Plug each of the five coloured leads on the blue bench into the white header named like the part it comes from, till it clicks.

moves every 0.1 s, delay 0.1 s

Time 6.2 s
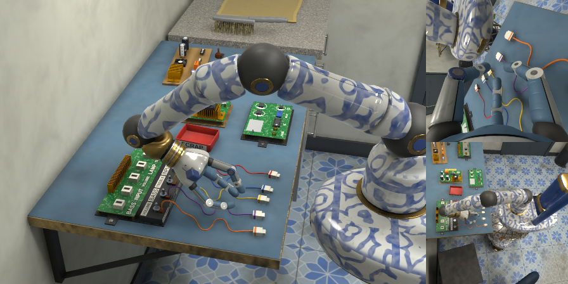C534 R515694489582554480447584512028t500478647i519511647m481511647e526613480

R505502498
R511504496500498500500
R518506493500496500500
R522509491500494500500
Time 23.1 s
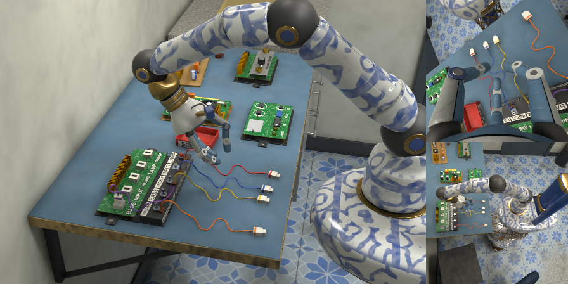C534 R506679506558581487420553471028t500478647i519511647m481511646e539594490

R518516504508510487500
R517519504508510487500
R516521504508511487500
R515521504508510488500
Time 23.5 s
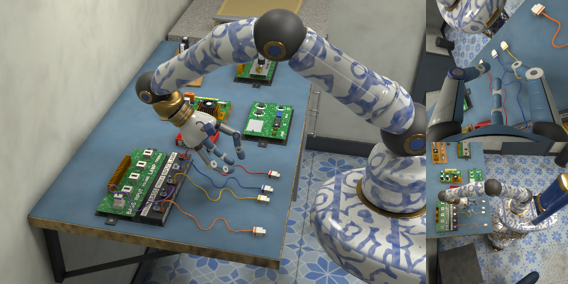C534 R514686508571569486429570490028t500478647i519511647m481511646e534600489

R514520504507509489500
R512518503507508490500
R509513502505506493500
R506508501503504496500
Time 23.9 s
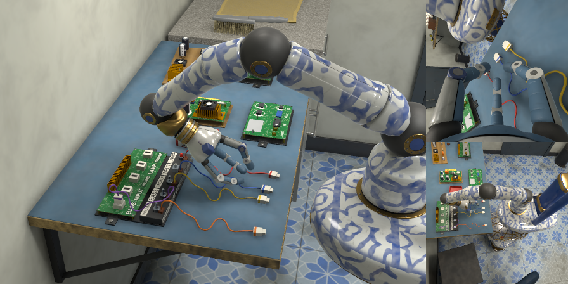C534 R521695510580557482444582510028t500478647i519511647m481511646e528610490

R503504501502502498500
hold
hold
hold
R506501499499501500500
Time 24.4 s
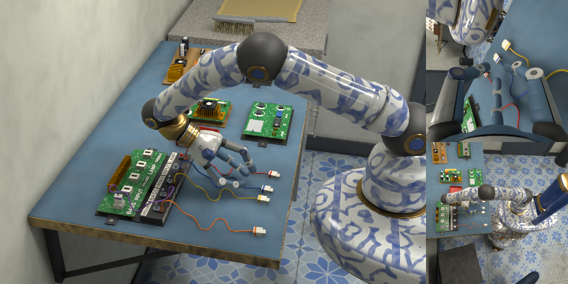C534 R522697510581555481447583513028t500478647i519511647m481511646e527612491

R512502497499503500500
R518502496500504500500e504492496
R521503495500504500500
R518507495499504500500
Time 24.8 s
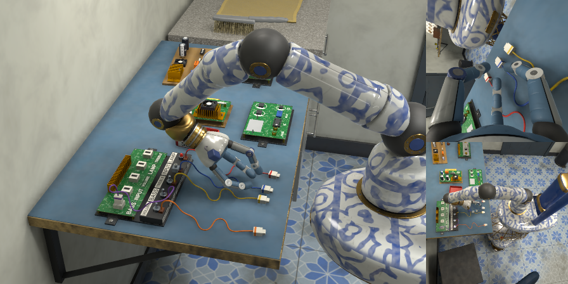C534 R527697509581555478447584515028t500478647i519511647m481511646e528610490

R512509497
R507510498500501500500
R504509498
hold
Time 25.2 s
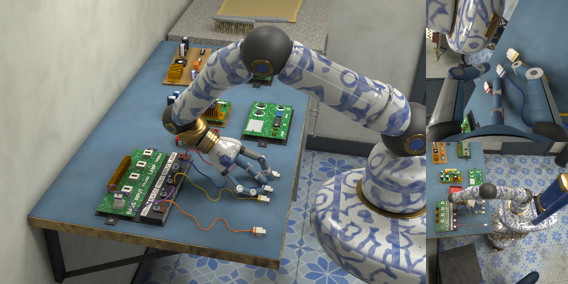C534 R533701507580555474448584516028t500478647i519511647m481511646e528609490

hold
hold
Rt500505500i496499501m504500501
R500501500500499500500
Rt500505500i495499500m504499500
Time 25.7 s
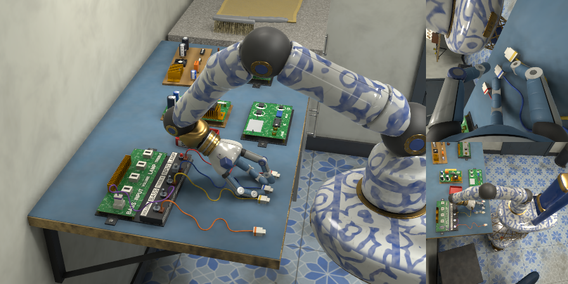C534 R533702507580555474448584516026t500478647i519509646m481509646e528609490

Rt500505500i494498500m505499500
Rt500505500i498501500m502501500
Rt500505500
Rt500505500i499501499
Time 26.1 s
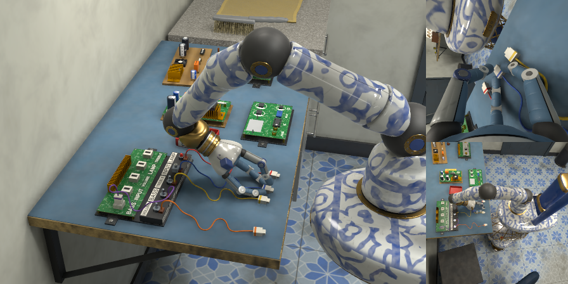C534 R533702507580555475448584516017t500485647i515507648m484507647e528609490

R500499500t500505500
Rt500505500
Rt500505500
R500500500t500501499i496499498m504499498
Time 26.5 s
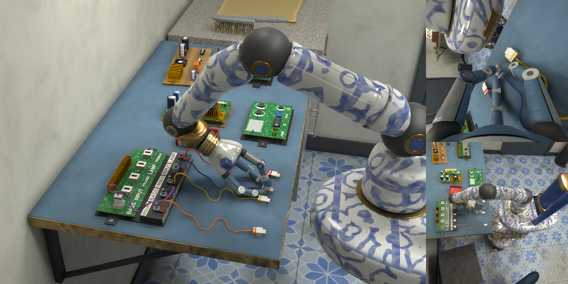C534 R533702507580555475448584516014t500491647i516508647m484508647e528609490

Rt500502498i493497497m506497497
hold
Rt500501499i494498498
Rt500498501i495499499m505499499
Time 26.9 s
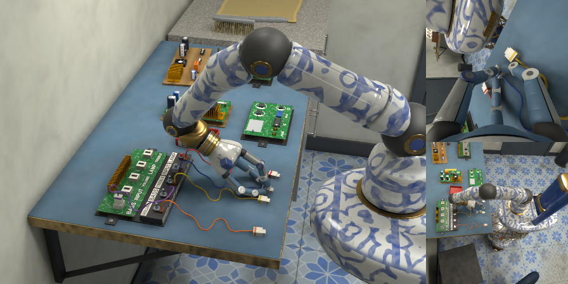C534 R533702507580555475448584516010t500494645i515507647m484507646e528609490

Rt500494502i497500500m504500500
Rt500492501
hold
Rt500497500i496500499m505500499
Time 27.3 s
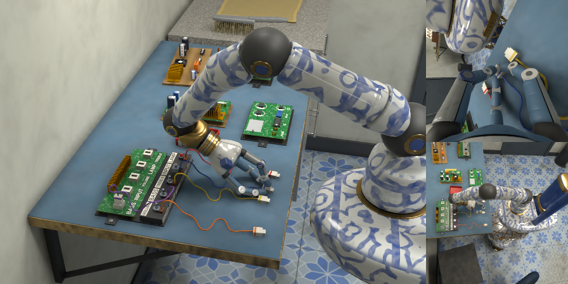C534 R533702507580555475448584516014t500489647i515507648m484507647e528609490

Ri495500499m506500499
Rt500501500i494499498m506499498
R500498500i495499498m505499498
R500497500i494499498m505499498
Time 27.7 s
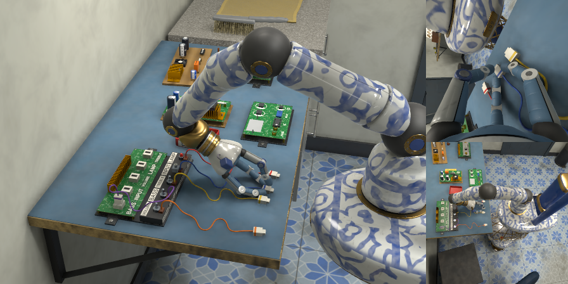C534 R533702507580555475448584516015t500487646i515507648m485507648e528609490

R500494500m506499498
R500492500i493499498
R500491500t500499500i492499497m507499497
R501491500i491499497m508499497
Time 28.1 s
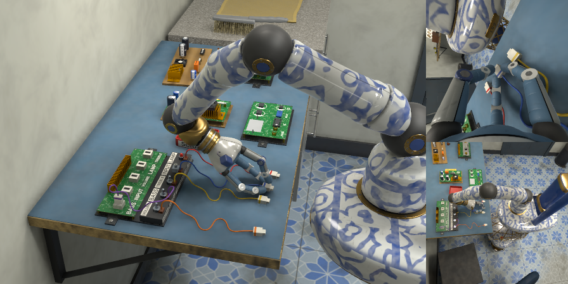C534 R533700507580555475447584516015t500487646i515507648m485507648e529608490

R501492500
R500494500i490499496m509499497
hold
R500499500i489499495m510499496
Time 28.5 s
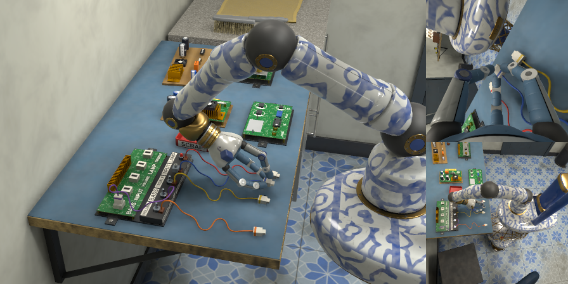C534 R533697507580555475448584516015t500486646i515507648m485507648e530605489

Rm511498496
Ri488499495
Rm512498495
Ri488499495m513498495
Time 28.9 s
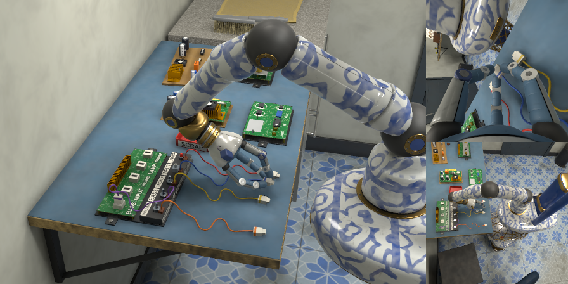C534 R533696507580555475448584516015t500486646i514507647m485507648e530605489

R500497500i487499495
R499490500m514498494
R496484500499498502500i486498495m515498494
R490481500496494506500
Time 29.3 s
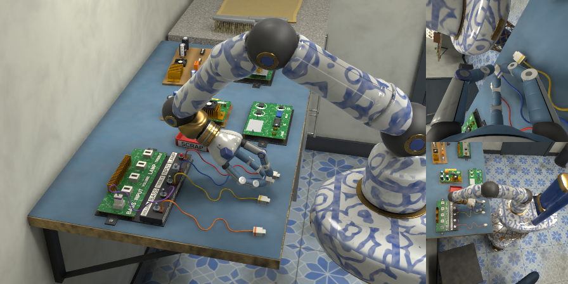C534 R533694507580555475448584516015t500486646i514507647m485507648e531604489

R484480499494491510500i485498494m516498493
R480480499493490512500
R478479498493489513500i484498493m517498492
R478481498492489513500
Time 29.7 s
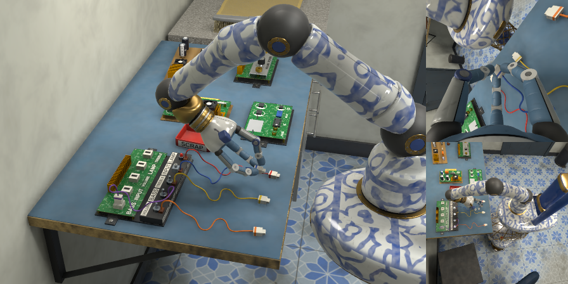C534 R526686507574564480436576503014t500486646i514507648m486507648e536597489

R477483499492489513500i483498492m517497492
R476485499493489513500m518497492
R476488499493489513500i482498492
R475491499492489513500m519497491
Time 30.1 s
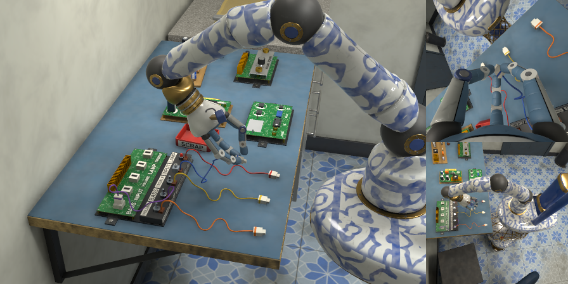C534 R516679506564575484423561483014t500486646i514507648m486507647e541591489

R474493499492489513500i481498491
R473494499493489513500m520497491
R472496499493489513500
R471497499492489513500i480497490m521497490
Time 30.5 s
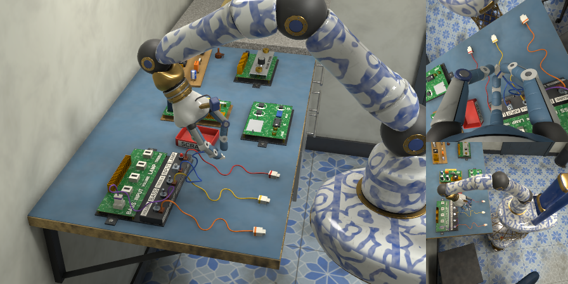C534 R504675506551585485417542463014t500486646i514507648m486507647e542590491

R471498499492489513500
R472498499493489514500i479497490
R472498499493489514500m522497490
R472498499493489513500m522497489e497504504
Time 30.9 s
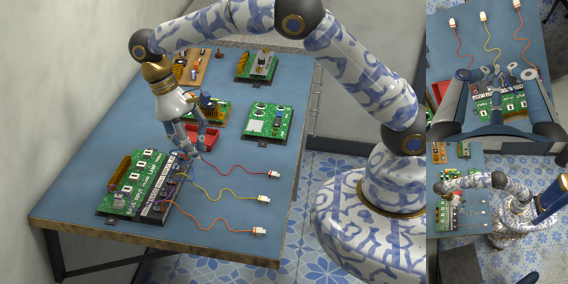C534 R491674506536592482419521444014t500486646i514507647m486507647e542591494

R472498499493489513500i478497489m523497489e496505505
R471498499492489514500e496506508
R472498500492490514500m524497488
R472498499492490513500i477497488
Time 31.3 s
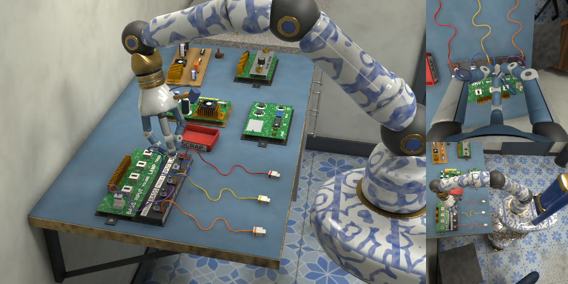C534 R478674505521595477429498430014t500486646i514507647m486507647e540594497

R472499499493489513500
R474502500493489514500i476497488m525496487
R476505499492489514500
R479508500492489514500m526496487
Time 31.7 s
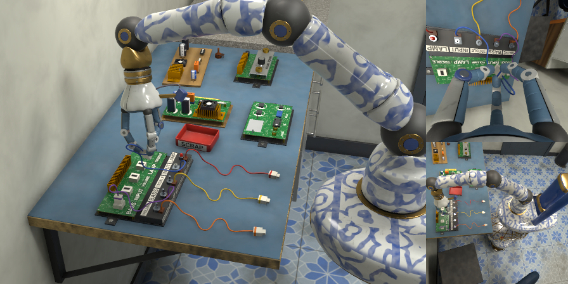C534 R465673504506595468444477421014t500486646i514507647m486507647e537598502

R482513500492489513500i475497487
R487518500492489513500m527496486
R491523500493490513500
R494525500494491512500i474497487
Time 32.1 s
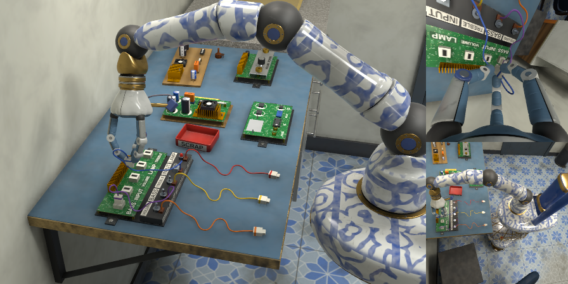C534 R457678504496591458462460416014t500486646i514507647m486507647e535604508

R495525500495492510500i474497486m527496485
R497522501496496506500m528496485
R499516501498499503500i473497486
R501508500
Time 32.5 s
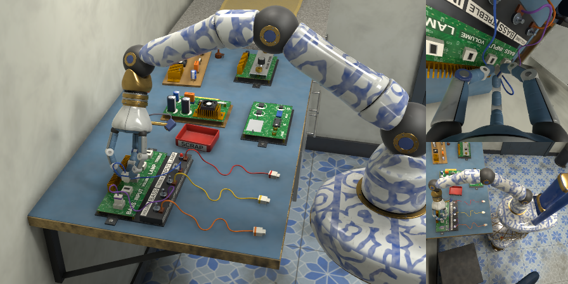C534 R454689504488586450481448417014t500486646i514507647m486507647e535608514

Ri473496485m529496484
Ri472496485
hold
R500500500m530496483
R500502500i471496484
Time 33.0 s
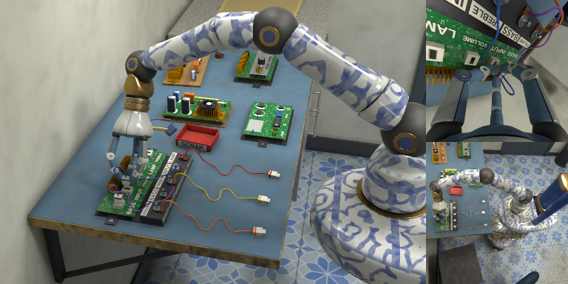C534 R454692504486585449482447417014t500486646i514507647m486507647e535609514

R499503500500499499500
R499503500m531496482
R500503500500500500500i470496483
R501503500
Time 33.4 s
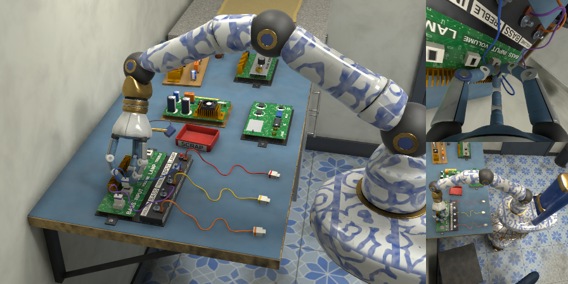C534 R454693504488585449482447417014t500486646i514507647m486507647e534610514

R500503500m532496482
R500504500m532495481
R500505500i469496482
R500505499m532495481
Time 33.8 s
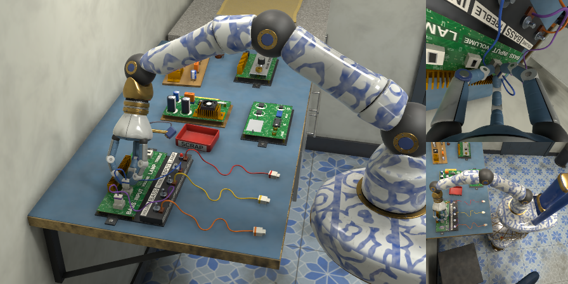C534 R454694504487585449482447417014t500486646i514507647m486508647e534610515

R500506499i468495482
R500507498m533494480
R500507498i468495481
Ri468494481
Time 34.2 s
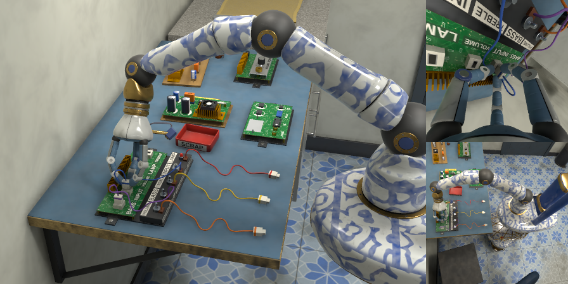C534 R454695504487585449482447417014t500486646i514508647m487508647e534611515

hold
Ri467494480m534493479
hold
R500506499
R500507500i466493479m534493478
R500507501m535493478
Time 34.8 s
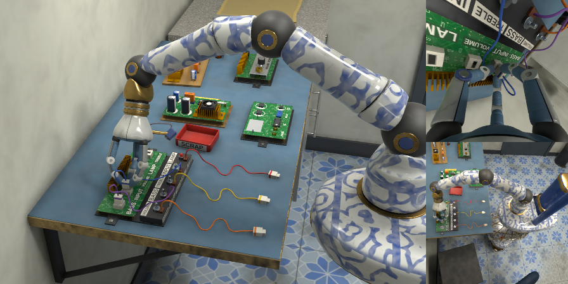C534 R454695504487585448482447417014t500486646i514508647m487508647e534611515

R500507501m535492478
R500507499i465493479
R499507497
R499507495i465493478m535492477
